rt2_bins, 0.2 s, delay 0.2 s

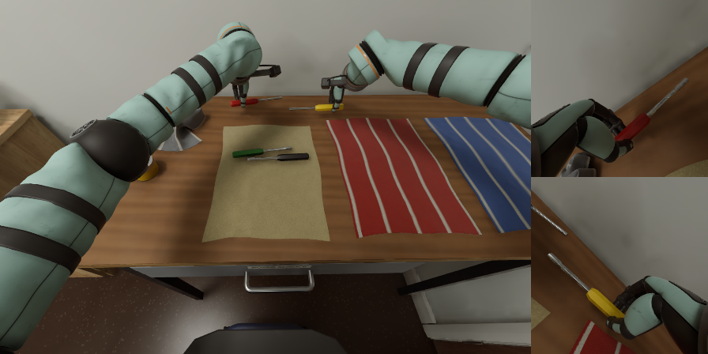R 728 -199 162, 1 -1 -100, 100 -5 1, 12, tips 13 29 103, 17 53 104, 4 54 104. L 742 66 169, 0 0 -100, -95 -31 0, 11, tips 13 -29 103, 17 -52 105, 4 -53 104. Base. Head 0 39. Camera 212 -1 526, 59 0 -81, 0 -100 0

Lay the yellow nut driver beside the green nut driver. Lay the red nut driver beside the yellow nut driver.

0 110 144 129 127 128 129 255 128 128 128 128 128 128 128 128 128 123 137 130 128 127 123 255 128 128 128 128 128 128 128 128 128 128 128 128 128 128
